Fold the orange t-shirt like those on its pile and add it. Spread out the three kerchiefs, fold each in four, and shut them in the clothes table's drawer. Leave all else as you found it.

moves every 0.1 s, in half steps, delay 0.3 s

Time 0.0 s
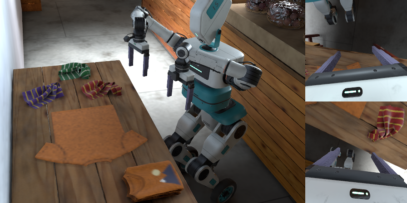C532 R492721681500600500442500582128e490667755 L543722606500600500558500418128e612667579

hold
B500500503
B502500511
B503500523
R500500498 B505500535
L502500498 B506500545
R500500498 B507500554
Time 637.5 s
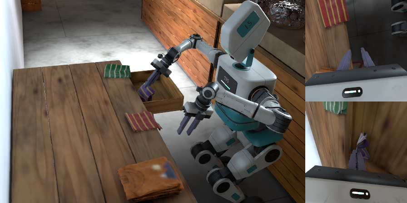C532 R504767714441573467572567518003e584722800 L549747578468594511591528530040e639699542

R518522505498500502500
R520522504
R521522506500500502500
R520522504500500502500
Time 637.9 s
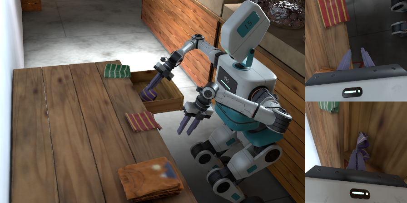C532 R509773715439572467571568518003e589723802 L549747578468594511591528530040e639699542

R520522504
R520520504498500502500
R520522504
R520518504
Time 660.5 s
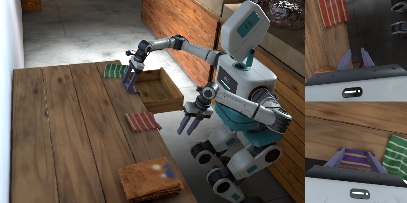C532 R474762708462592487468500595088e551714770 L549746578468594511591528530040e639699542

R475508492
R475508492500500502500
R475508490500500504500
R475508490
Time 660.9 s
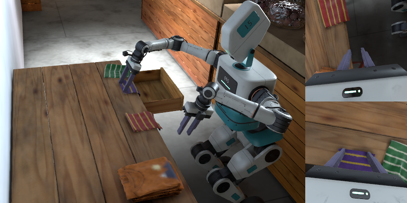C532 R468762706460591486467500594088e548714766 L549746578468594511591528530040e639699542

R477508492500500502500
R479508494500500502500
R480508496500500502500
R481508493500500502500
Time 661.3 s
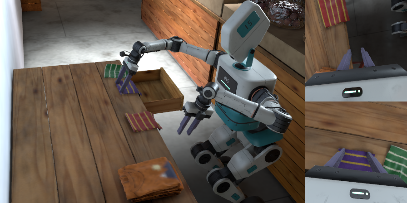C532 R464762704459590486467500594088e547714763 L549746578468594511591528530040e639699542

R486508495500500502500
R488508497500500502500
R490508499500500502500
R494508498500500502500
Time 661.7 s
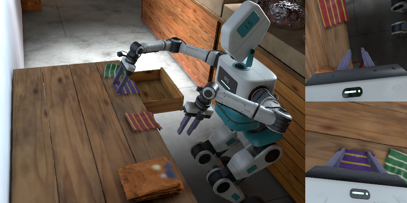C532 R460762702458589485467500594088e545714760 L549746578468594511591528530040e639699542

R496508498
hold
hold
hold
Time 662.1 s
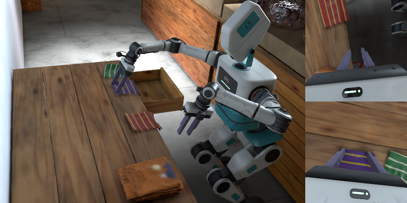C532 R458762702457589484467500594088e545714759 L549746578468594511591528530040e639699542

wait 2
R500510502500500502500
R502510502
R506510504
R510510505
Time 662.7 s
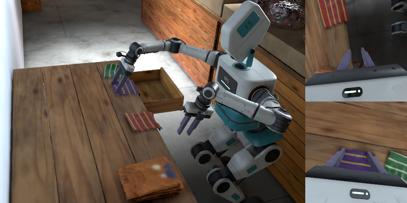C532 R458762702456588484467500594088e545715760 L549746578468594511591528530040e639699542

R512510505
R510510505
hold
hold
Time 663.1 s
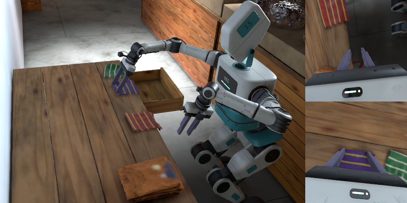C532 R460762702455588484467500594088e546715762 L549746578468594511591528530040e639699542

R502510502
hold
hold
R504498504504504498500 L498498502500500502500
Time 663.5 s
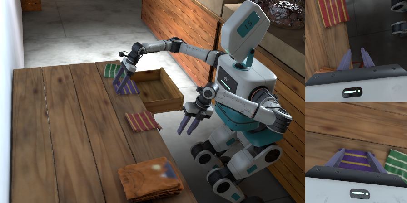C532 R460762703455588484467500594088e547715763 L549746578468594511591528530040e639699542

R506484504504506498500 L498498506500500504500
R506474502502506498500 L499498510500500504500
R506468502500508498493e502478496 L497496514502500506500
R510470497494516498494 L496496520501498508500
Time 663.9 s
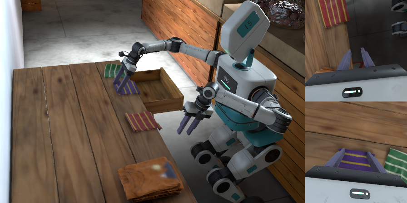C532 R461761703455588486469499595088e546714762 L549746579466594511591529530040e639699542

R515470491486524497488 L496498524501496510500
R523470484482526497500 L493496533501494512500
R528470476482526497490 L493496541501492512500
R536472469482526497500 L492496549501494514500
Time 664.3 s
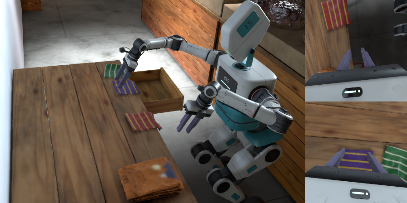C532 R464754702455588487481505598081e547710762 L548746583461591511589534532040e640699542

R539474463482526497494 L490496551501494514500
R543474460482528497500 L488496553501492512500
R545480458482528497494 L488496555501492512500e479476514
R543488460482526497500 L488498555501494512500
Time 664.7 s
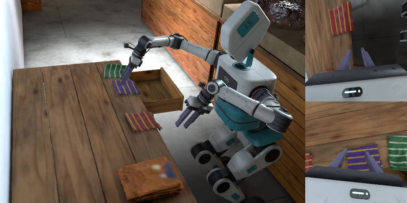C532 R471748696453587484501519598065e548708763 L546745593452587509583542536040e639698542

R543492462482524495497 L488498551501494512500
R543496462477518492500 L486498549499494512500
R543498460473514488497 L486498547499494510500
R545502460473512484500 L486500547499494508500
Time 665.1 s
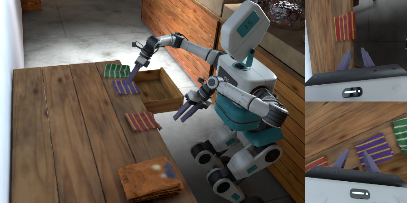C532 R481744687452586482521532593056e548707763 L544744605444582506577549541040e633693546

R547502458473510484497 L484502547497494508500
R547502458471510486500 L484502547497494510500e459470535
R547502458471510486496 L484502549499496510500
R549504456473510486500 L482502550499496510500
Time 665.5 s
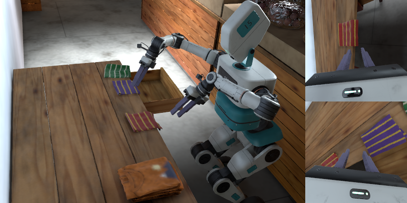C532 R491744679458585469534546582050e549709765 L540744615438578502571556544040e624688552

R549504456473512486497 L482502548497494510500
R549506456471512486500e507512515 L480502548497494510500
R551504456471510486497e507510513 L480502550499494508500
R553508456473510486500 L480504550499494508500
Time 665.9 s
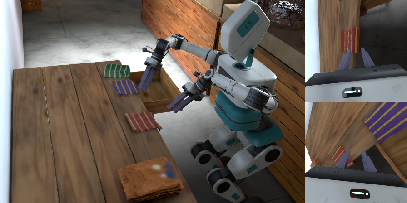C532 R501745669463581455546558567043e550712768 L536745626432573497564562545040e614682561

R549510458475510488500 L480504548499494510500
R530506472483506493500 L488502529
hold
hold
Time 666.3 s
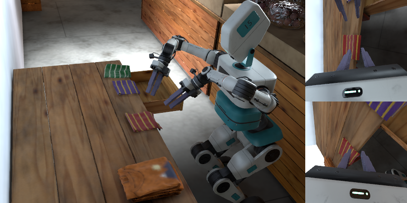C532 R513747660466574442557565550040e551715770 L532745636427568493558566547040e604680572

R500500502
R502502496500502500504 L498502494498502500504e508496495
R512504469498512500500 L491506459496512500500e531510457
R520508442494522500508 L484510421494522500508
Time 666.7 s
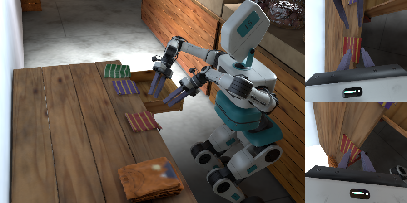C532 R514747658466573440558566548040e551716770 L531745638427568493557567548040e603679573

R521512436492526503500 L483518413494528500500
R514520451492528503512 L485526431492528501504
R505526467492528503500 L486532455492528503500
R498534480494526502505 L490536473492524503505
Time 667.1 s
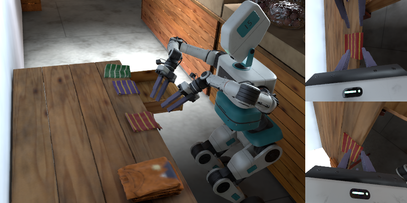C532 R517749649458570443563568537048e546715761 L528748624426567500563569537048e613685559

R495544488496516502500 L491544485496514500500
R494550494498504500505 L489550493498504500505e490522495
R490546497500500500500 L488546497e484518499
R486538497500500500503 L488538497500500500503e484514503
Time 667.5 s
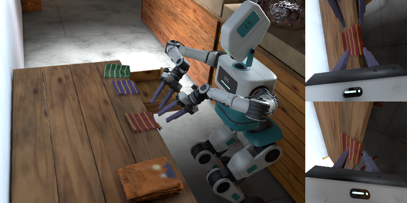C532 R517756643447567448567571522057e542718752 L526756617426567510567571522057e619694551

R484530495 L483530493e486514503
R480524496 L479524494
R477514494 L477514494
R475506492500500500503 L477506492500500500503
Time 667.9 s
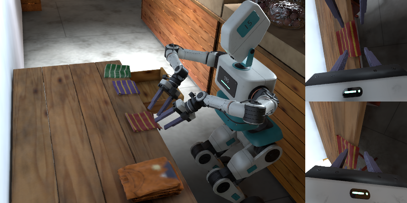C532 R515764642447567448567570522065e542722752 L523764616426567510567571521065e616697551

R475502490e495492492 L475502492
R475500492e497492492 L475500492
R484498495 L484498495
hold
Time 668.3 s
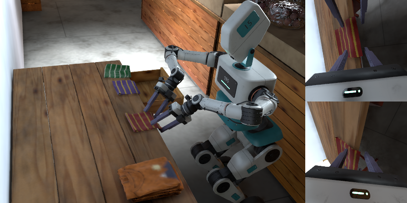C532 R509767641447567448568570522068e542723751 L518767614426567510567571521068e613699552

L500500500
hold
R500500500500500500490 L500500500500500500490
R500496500500500502500 L502496500
R500492500500500502476 L502492500502500500476
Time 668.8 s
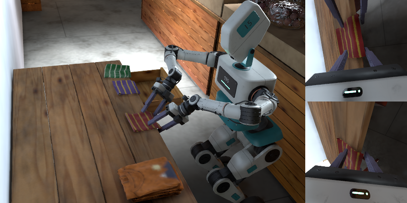C532 R507767640447567448567570522068e542723750 L516767614426567510567571521068e612699553

R504488502 L504488502
R506488502500500500487 L506488504500498500471
R508488503 L510488503
R508486503500500500485 L508488503500500500490
R508490501 L508490501500500500485
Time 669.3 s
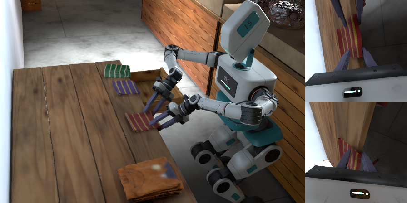C532 R508765640447567448567571522034e542722751 L516765614426567510567570522035e613698553

R502486500500502502492 L506490502500500500479
R504492500500500500484 L504492502
R498488498 L502494500
R500502502500500500500
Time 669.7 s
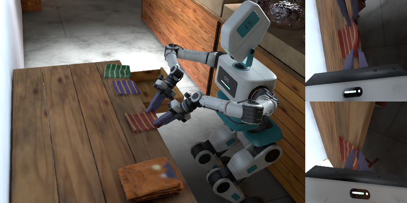C532 R510763641447568448568570523008e542721751 L518762614426567510567571522012e614697552

hold
hold
hold
hold
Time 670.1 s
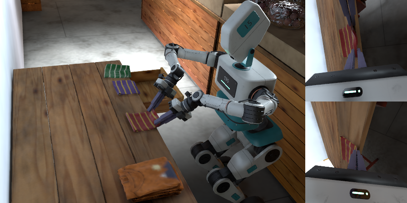C532 R510761641447567448567571522003e542720751 L519761614426567510567571522011e615696552

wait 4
R496484498 L494482500
R492466497 L490464499
R490456495500500498500 L490456497500502500500e510474505
R488454495 L490454497e510474505
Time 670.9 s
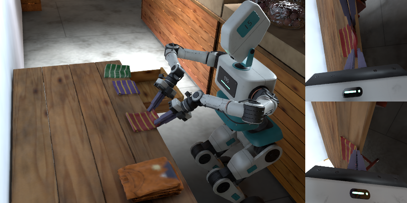C532 R510761641446567448567571522003e542720751 L519761615426567510567571522011e615696552

R488450495 L488450497e508478505
R488446495 L488448495e509478507
R490444495 L490446495e509478507
R492444497 L490442499500498502500e507478508
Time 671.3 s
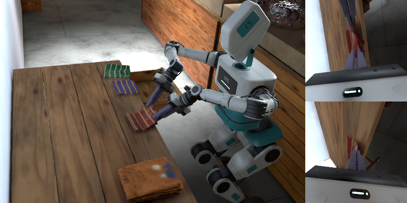C532 R507750640447567448568570522003e542715749 L516750614426567510567571522011e617691554

R496440504500496500500 L500440506500496500500e505474512
R503440514502492500500 L511442515500492498500e503468518
R512444525502490498500 L522444526500488498500e502464524
R516454531500488498500 L529454534500486498500e502462528
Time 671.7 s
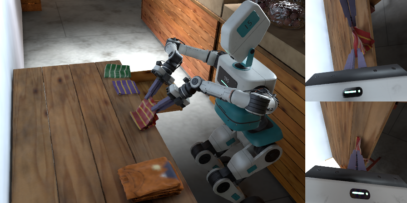C532 R505738639448567448567570523003e542709748 L514737614426567509567570523011e618686556

R518470531500486498500 L531470538500486498500e499462532
R521484532500484498500 L531486538500486498500e493464535
R523492534500484498500 L533492540500484498500
R523494536500484496500 L536494543500484498500
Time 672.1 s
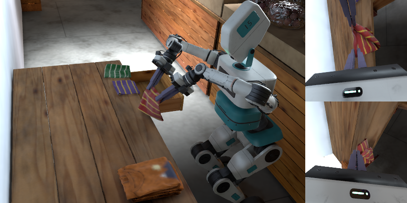C532 R508728645453568444566569529003e544706753 L519728620427568503566570529011e618680560

R525494540500484496500 L538496547500484498500
R527496542500482498500 L538496549500484496500
R528498546502482498500 L540496555500484496500
R530498548502484496500 L543498557500484498500e493464569
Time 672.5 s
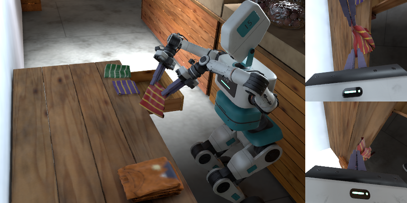C532 R514726654462569438563568537003e548709764 L528726630428569494562569537011e616670571

R532498550500484496500 L547498558500484498500e496464575
R532498548500484498500 L545500559500484498500
R520500530500490498500 L527500538500490498500
hold
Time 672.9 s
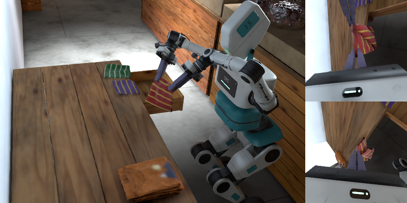C532 R520725664471569434559567545003e554712775 L537725642430570485558568545011e614662585

hold
hold
hold
hold
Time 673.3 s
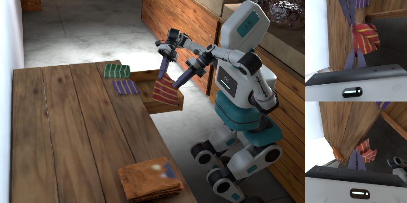C532 R523725668475570433558567547003e557713778 L541725647432571481557567547011e613660591

R500500500
hold
hold
hold
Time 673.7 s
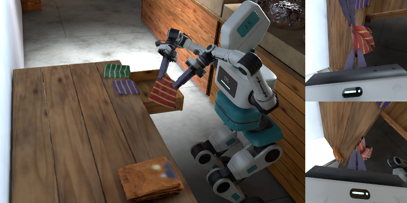C532 R523725668475569433558567547003e557713778 L540725647432571482557567547011e613660591

hold
hold
hold
hold
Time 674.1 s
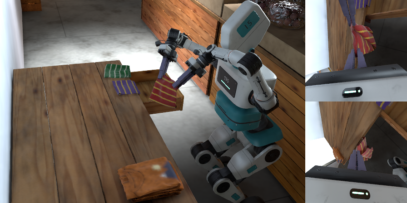C532 R523725668475569433558567547003e557713778 L540725647432571482557567547011e613660591

hold
hold
hold
hold
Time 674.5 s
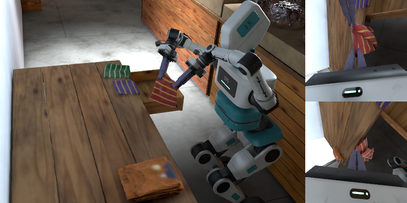C532 R523725668475569433558567547003e557713778 L540725647432571482557567547011e613660591

hold
hold
hold
hold
